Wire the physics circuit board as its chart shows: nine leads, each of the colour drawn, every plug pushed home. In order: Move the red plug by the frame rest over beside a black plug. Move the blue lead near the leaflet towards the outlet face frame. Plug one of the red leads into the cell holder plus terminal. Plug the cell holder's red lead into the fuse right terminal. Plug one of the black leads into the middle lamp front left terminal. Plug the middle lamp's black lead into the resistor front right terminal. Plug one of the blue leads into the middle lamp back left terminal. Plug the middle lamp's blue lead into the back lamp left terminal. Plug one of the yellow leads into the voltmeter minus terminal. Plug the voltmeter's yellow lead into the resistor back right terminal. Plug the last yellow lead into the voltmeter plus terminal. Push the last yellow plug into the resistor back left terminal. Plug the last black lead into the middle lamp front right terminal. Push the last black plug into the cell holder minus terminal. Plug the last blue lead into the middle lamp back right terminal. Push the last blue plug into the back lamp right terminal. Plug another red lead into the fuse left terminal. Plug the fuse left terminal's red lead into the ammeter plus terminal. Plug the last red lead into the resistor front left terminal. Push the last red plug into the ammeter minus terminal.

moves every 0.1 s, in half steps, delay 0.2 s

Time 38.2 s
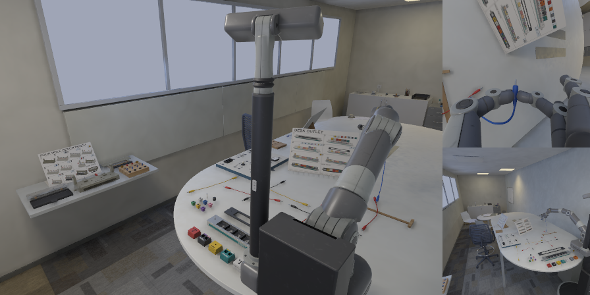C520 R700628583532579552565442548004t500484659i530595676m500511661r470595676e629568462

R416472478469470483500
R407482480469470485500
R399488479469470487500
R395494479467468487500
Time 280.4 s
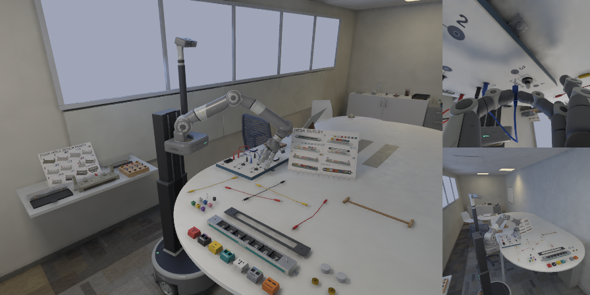C520 R561680668440580493503493400004t500484658i530594676m500512660r470595676e518579697

hold
hold
hold
R500510500
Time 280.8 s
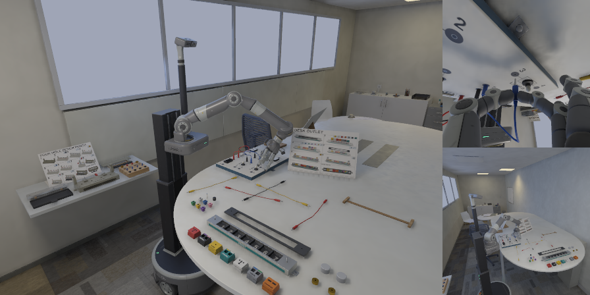C520 R561681668440580493503494400004t500484658i530594676m500512660r470595676e518580697

R498516500
R496514500
R496510500
R496506500
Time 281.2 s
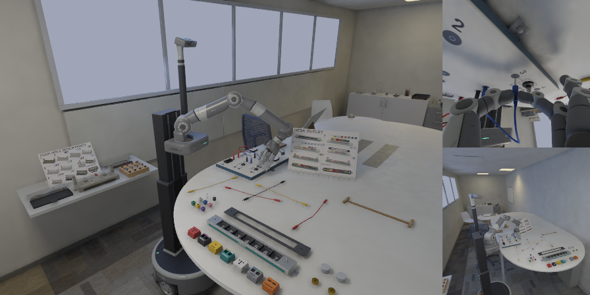C520 R561683668440579493503494400004t500484658i530594676m500512660r470595676e519581697

R498502500t500516489m500479488
R500504500
R500506500
hold
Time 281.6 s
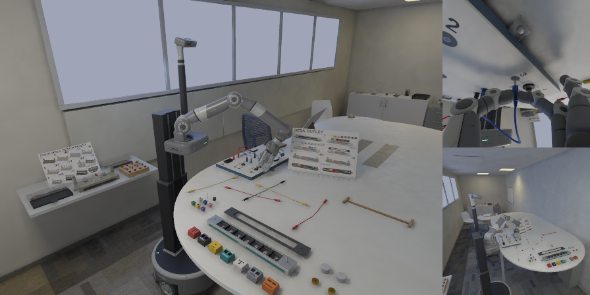C520 R560685668440580493503494400004t500484658i530594676m500512660r470595676e519581697

hold
hold
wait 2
R502502500
R504502500
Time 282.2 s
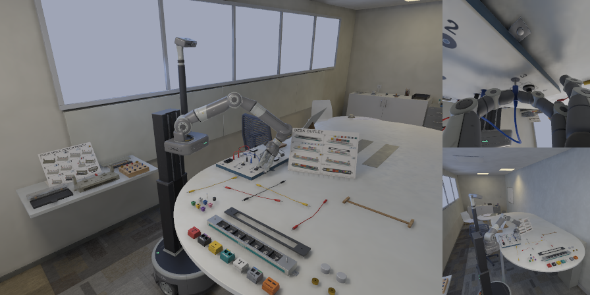C520 R560685668440580493503494400004t500484658i530594676m500512660r470595676e519582697

R506502501
R508502499
R504504498
R502508500
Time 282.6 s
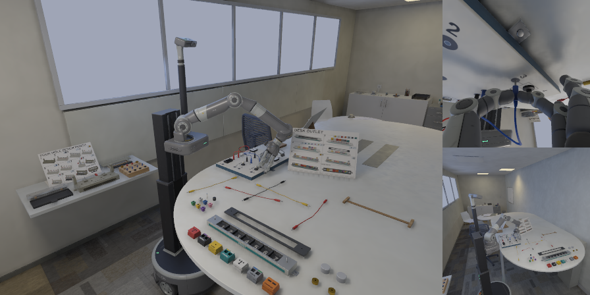C520 R561686668440580493503494400004t500484658i530594676m500512660r470595676e519582696

R502510500
R502512500
R502510500
R500508500
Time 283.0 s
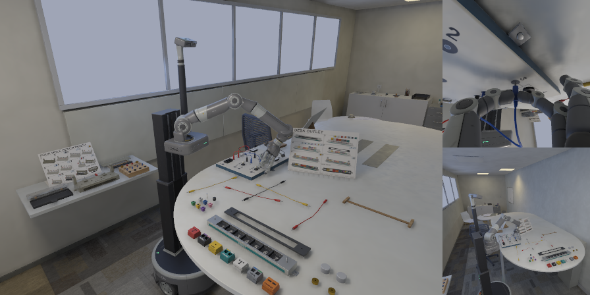C520 R561687668440579493503494400004t500484658i530594676m500512660r470595676e520584696

hold
hold
hold
hold
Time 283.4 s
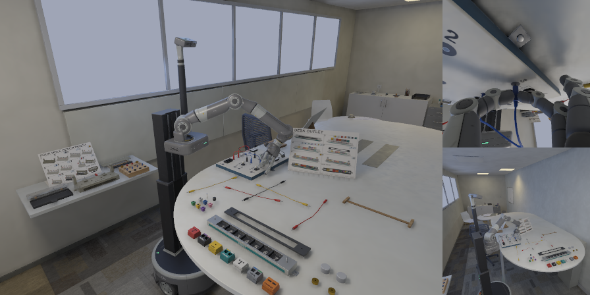C520 R561687668440580493503494400004t500484658i530594676m500512660r470595676e520584696

hold
Rt500508495m500488495
R500502500500500496500t500501500m500499500
R500496498500498482500t500498500m500501500
R498488500499498464500t500497500m500503500
R496480502500498454500t500496500m500504500
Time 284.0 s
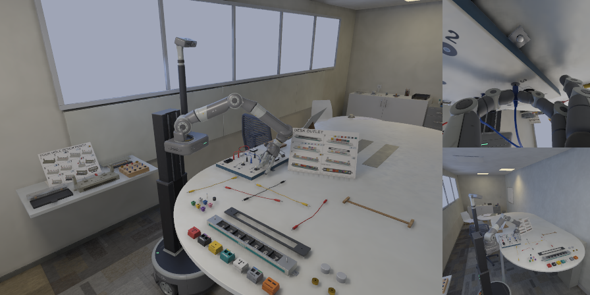C520 R562687668442581493503494400005t500484658i530594676m500512660r470595676e520583696

R496478500498498450500t500495500i500509496m500506500r500508496
R496482498498500450500i500517491r500516491
R498490500498498450500t500498500i500517491r500517491
R498496500498498454500t500506500i500523484m500495500r500523484
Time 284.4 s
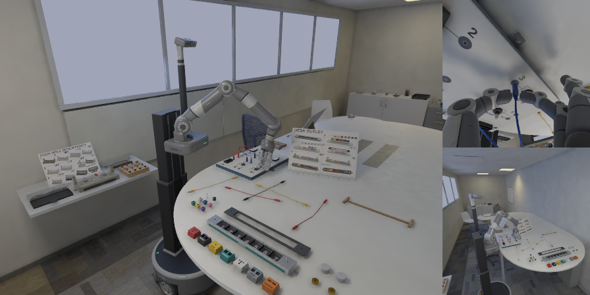C520 R562684668473596492502492400015t500479658i530598675m500517660r470598674e507562698

R498498500498500472500
hold
R502502498500498498500t500505500m500494500r500505496
Rm500494500
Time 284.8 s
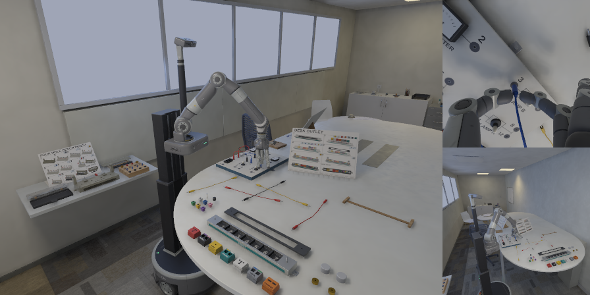C520 R562683668500600491500491400009t500483658i530622659m500515661r470622659e494548698

Rt500499500m500498500
Rt500503497i500499501m500493496r500498502
Rt500508495i500495504m500487492r500493506
Rt500511494i500491507m500483490r500493506
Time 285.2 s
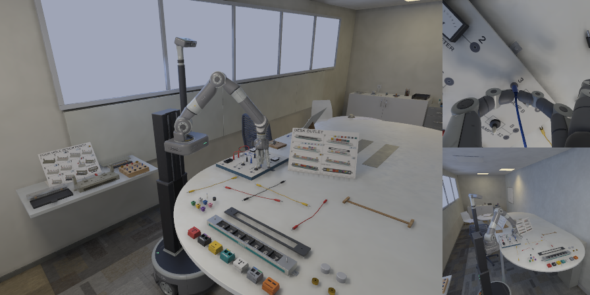C520 R562684668500600491501491400004t500484659i530624657m500512661r470625657e493547698

R500502500t500511494i500492507r500493506
R500504500i500492506r500492506
R500506500i500492506r500492506
R500510500i500492505r500492506
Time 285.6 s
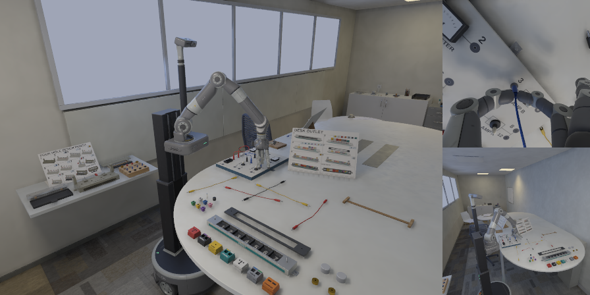C520 R562684668500600491501491400004t500484659i530617664m500511661r470618663e493548698

R498514500i500492505r500492505
R498518498i500492505r500493505
R498520498i500492505r500496502
R498522500m500483490r500496502
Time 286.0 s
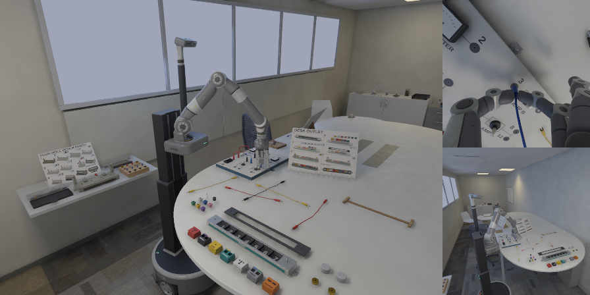C520 R562684668500600491501491400004t500484658i530607670m500512661r470608670e494548698

R500520500r500501499
R498520500
hold
hold
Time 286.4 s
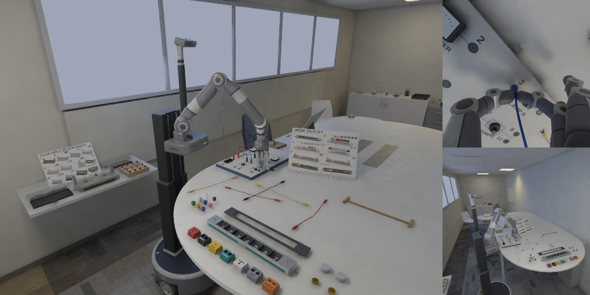C520 R562686668501600491501491400004t500484658i530600674m500512660r470601675e495549697

R498512498t500508496m500487494r500504497
R498506498t500503499m500495498r500501499
R502502498t500499500m500501500r500499500
R508498499t500498500m500502500r500501499
R522492500t500496500m500504500
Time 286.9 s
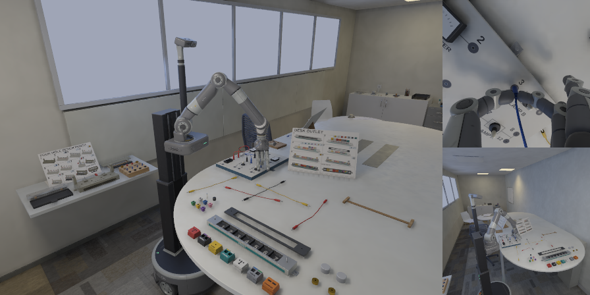C520 R562686668500600491501491400004t500484658i530600675m500512660r470600675e494549697

R536484499t500495500m500505500
R544478500t500495500i500512493m500507500r500512493
R544474498t500496500i500518488r500518489
R532480479i500517488r500524484
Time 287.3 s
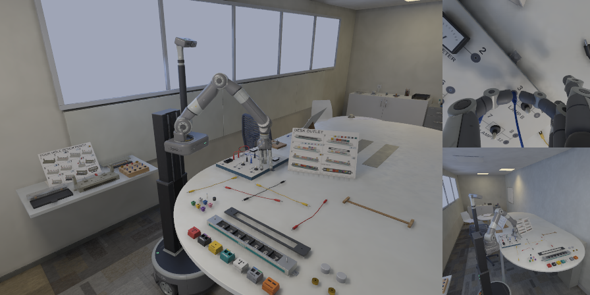C520 R568683668500600491501491400012t500481658i530600675m500516660r470596677e496550698

R520484456500502498500i500511492r500516489
R517482427497506494500i500509492
R520478407491510489500i500506495r500505496
R521478403489514487500i500507494r500507494
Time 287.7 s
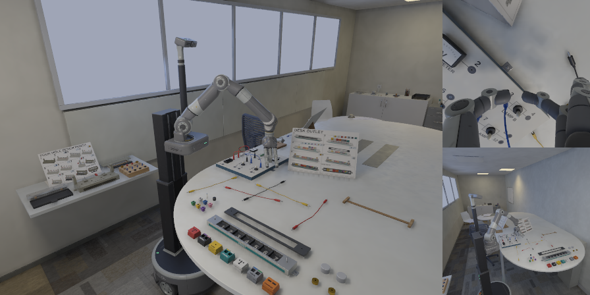C520 R575679661501600491500491400019t500478658i530616664m500520660r470617664e498552696

R520482407487516483500
R520486407486516481500
R520490409486518479500
R520492409486520477500
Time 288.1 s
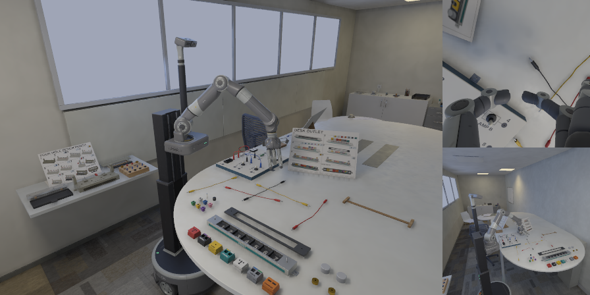C520 R580674640510598482488483402020t500477658i530625657m500520660r470623658e499553691

R520496413486518475500
R520498413486518473500
R518500415486518473500
R518502415486518473500
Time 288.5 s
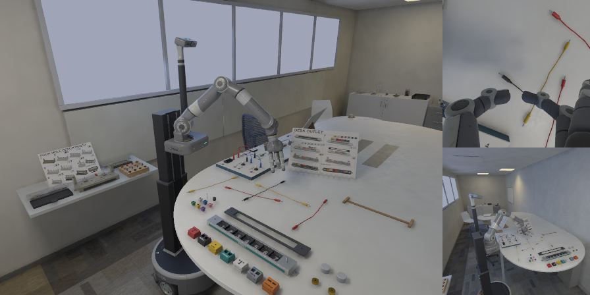C520 R585673619523593470470477407020t500477658i530625657m500520660r470624657e500554687

R520502415488518473500
R520502413489518471500
R520502409489516471500
R520502409490514473500
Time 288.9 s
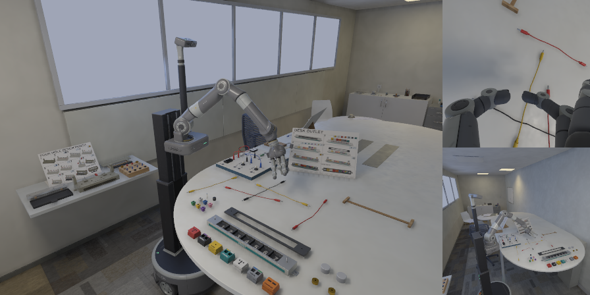C520 R589673600536584458453477415020t500477658i530625657m500520660r470624657e503558682

R520502407492512473500
R523506404492512473500
R520512407492510477500
R516532435495506484500
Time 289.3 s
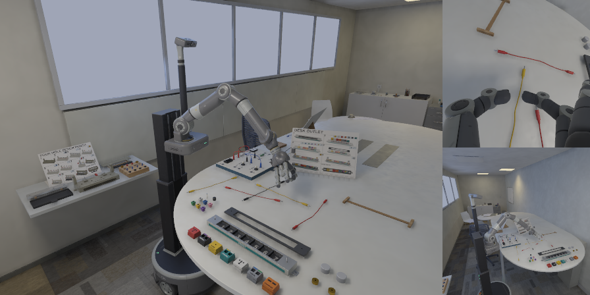C520 R594673579546573449440483422020t500477658i530625657m500520660r470624657e505564672

R509552465497504488500
R503548486
R502532498
R502514504
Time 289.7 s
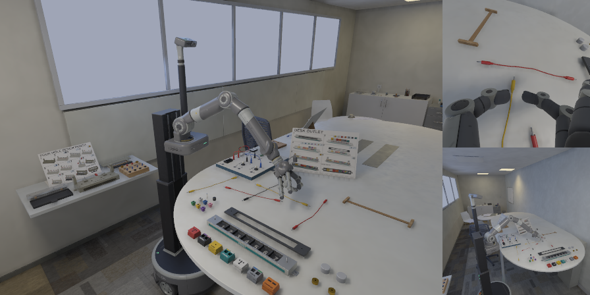C520 R597681566550566444434487426020t500477658i530625657m500520660r470624657e507574661

hold
hold
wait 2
R509506493500502500500
R516514483500504500500
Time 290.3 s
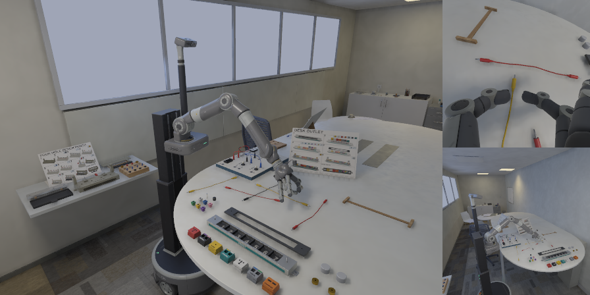C520 R597684566551565444434487426020t500477658i530625657m500520660r470624657e508577659

R524524478500506500500
R526526474500506500500
R524528476498506498500
R520530482498506498500
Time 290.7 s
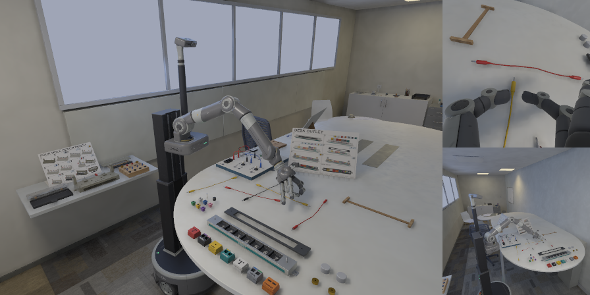C520 R601687563549566443432487427020t500477658i530625657m500520660r470624657e512583660

R513530491
R505526494
R498520498
R498510500t500504500m500496500
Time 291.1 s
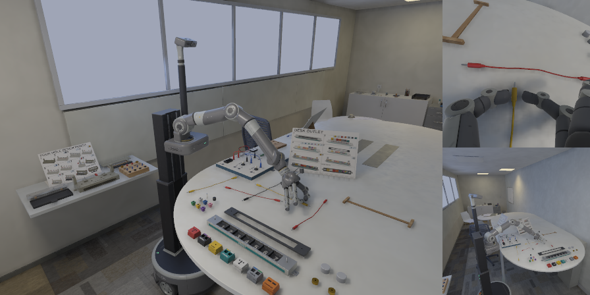C520 R605694558548565441430488430020t500477658i530625657m500520660r470624657e516594660

R500504500t500505500m500495500
R500502500t500505500m500495500
Rt500504500m500495500
Rt500503500m500495500
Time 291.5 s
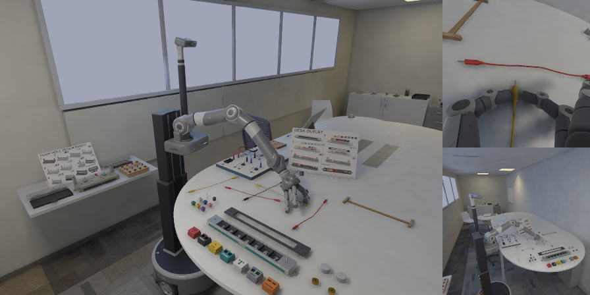C520 R605696558548565441430487430015t500480658i530625657m500518660r470625657e517596660

Rt500503500m500495500
Rt500504500m500495500
Rt500504500m500495500
Rt500502498m500496497
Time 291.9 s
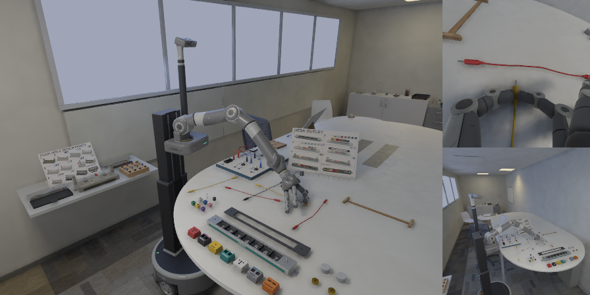C520 R605696558548565440430487430006t500483658i530625657m500512660r470625657e517597660

Rt500507495i500496503m500486491r500496503
Rt500512491i500492507m500479485r500492506
Rt500511493i500492507m500482488r500492507
Rt500512492i500492506m500480486r500492506
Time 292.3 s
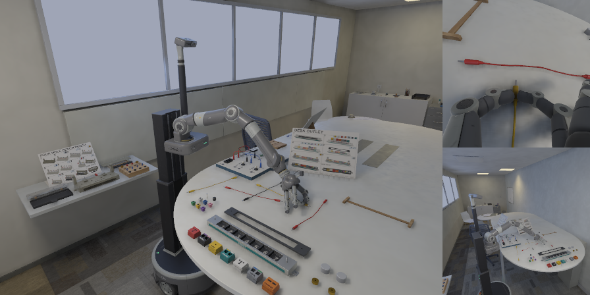C520 R605696558548565441430487430004t500484658i530624658m500512661r470624657e517596660

R502498502t500513491i500492506m500478485r500492506
R502494500t500514490i500492506m500477483
R502488500t500516490i500492505m500475483r500492506
R502482500i500493505r500492506
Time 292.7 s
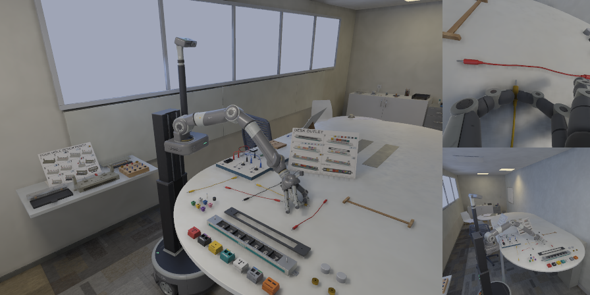C520 R605696558547565440430487430004t500484658i530614666m500512660r470620661e517596660

R500484500t500514491i500496502m500477485r500492505
Rt500511493i500495503m500482489r500492505
Rt500508496i500499501m500487493r500492505
R500500498t500508495i500503498r500492505
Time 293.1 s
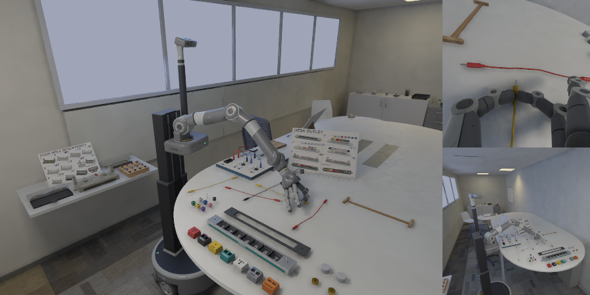C520 R605693558548565441430487430004t500484659i530607671m500511661r470611668e516594660

Ri500507496r500492505
Ri500506496r500492504
Rm500486492
Rt500510494m500484490r500496502
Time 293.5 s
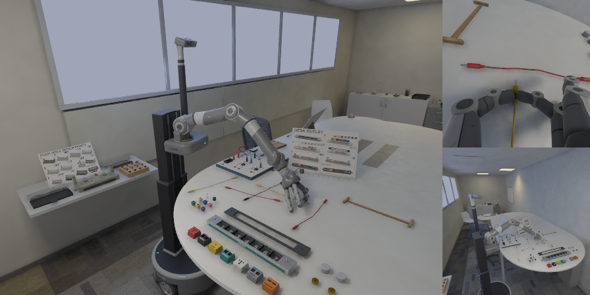C520 R605693558548565441430488430004t500484659i530603674m500511661r470602673e516594660

Rt500511493m500481488r500496502
Rt500512492m500480487
Rt500514491m500478485r500497501
R500498500t500516490m500475483
